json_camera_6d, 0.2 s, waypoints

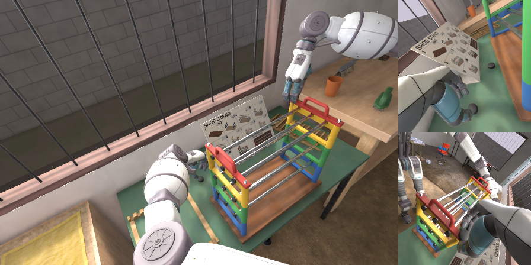R 390 -154 839, 19 68 71, -68 61 -41, 37, tips 21 29 153, 33 87 154, 9 87 155. L 1 196 1036, 13 73 67, -54 62 -57, 38, tips 21 -28 153, 34 -87 154, 9 -87 154. Base. Camera 918, -13 -73 -67
{"right": {"position": [0.390, -0.154, 0.839], "rotation": [0.713, 0.401, -0.575, -0.675, 0.612, -0.411], "gripper": 0.037, "thumb": [0.021, 0.029, 0.153], "index": [0.033, 0.087, 0.154], "middle": [0.009, 0.087, 0.155]}, "left": {"position": [0.001, 0.196, 1.036], "rotation": [0.828, 0.287, -0.482, -0.545, 0.617, -0.568], "gripper": 0.038, "thumb": [0.021, -0.028, 0.153], "index": [0.034, -0.087, 0.154], "middle": [0.009, -0.087, 0.154]}, "base": [0.000, 0.000, 0.000]}

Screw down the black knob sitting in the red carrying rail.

{"right": {"position": [0.390, -0.155, 0.838], "rotation": [0.713, 0.402, -0.574, -0.676, 0.612, -0.412], "gripper": 0.037, "thumb": [0.022, 0.030, 0.153], "index": [0.033, 0.087, 0.154], "middle": [0.009, 0.087, 0.155]}, "left": {"position": [0.003, 0.205, 1.045], "rotation": [0.834, 0.288, -0.470, -0.537, 0.621, -0.571], "gripper": 0.038, "thumb": [0.022, -0.028, 0.153], "index": [0.034, -0.087, 0.154], "middle": [0.009, -0.088, 0.154]}, "base": [0.000, -0.001, 0.000]}
